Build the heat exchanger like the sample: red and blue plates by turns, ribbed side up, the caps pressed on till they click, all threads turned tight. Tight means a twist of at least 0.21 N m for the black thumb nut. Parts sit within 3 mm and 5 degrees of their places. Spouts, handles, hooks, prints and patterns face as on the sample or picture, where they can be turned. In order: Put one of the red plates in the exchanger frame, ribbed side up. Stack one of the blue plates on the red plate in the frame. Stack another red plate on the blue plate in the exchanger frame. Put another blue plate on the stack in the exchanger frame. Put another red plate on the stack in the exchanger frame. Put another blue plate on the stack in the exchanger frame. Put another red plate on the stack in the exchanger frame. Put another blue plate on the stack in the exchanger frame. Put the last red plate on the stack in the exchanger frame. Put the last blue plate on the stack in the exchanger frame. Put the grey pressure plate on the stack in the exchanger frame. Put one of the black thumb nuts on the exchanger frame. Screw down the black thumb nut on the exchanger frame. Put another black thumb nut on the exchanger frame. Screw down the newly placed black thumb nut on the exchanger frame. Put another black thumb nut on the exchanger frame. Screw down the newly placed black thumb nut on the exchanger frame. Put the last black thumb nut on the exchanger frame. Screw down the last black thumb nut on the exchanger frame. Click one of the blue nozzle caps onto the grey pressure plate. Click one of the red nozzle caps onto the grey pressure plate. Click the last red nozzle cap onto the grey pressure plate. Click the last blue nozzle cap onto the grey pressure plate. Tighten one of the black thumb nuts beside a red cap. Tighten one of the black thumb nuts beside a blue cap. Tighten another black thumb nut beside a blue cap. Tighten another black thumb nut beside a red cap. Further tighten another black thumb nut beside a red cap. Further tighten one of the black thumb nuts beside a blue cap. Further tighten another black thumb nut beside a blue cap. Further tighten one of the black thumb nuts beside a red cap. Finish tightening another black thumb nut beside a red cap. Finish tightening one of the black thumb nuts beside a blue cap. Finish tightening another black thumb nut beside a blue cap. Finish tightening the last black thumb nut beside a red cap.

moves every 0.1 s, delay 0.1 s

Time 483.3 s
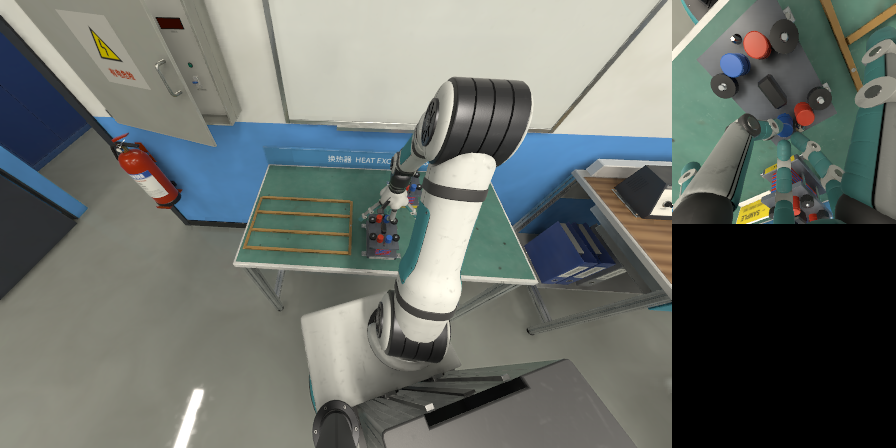C555 R552675386500600500503500600015t500485647i612463629m509513647r491512647l387464629e543539316

Rt500507496i498501502m496494496r504494496l502500502
Rt500501500i501500500m499498499r501498500l500499500
Rt500503499i500500501m498497499r502497499
Rt500507496i496501503m494494496r505494496l502501502
